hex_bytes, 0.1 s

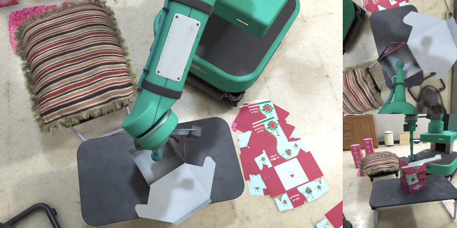R -37 828 172, 0 100 0, 19 0 -98, 40. Camera 1285, 1 94 34, 100 -1 0

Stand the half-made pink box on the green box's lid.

82F7B371C800800800000
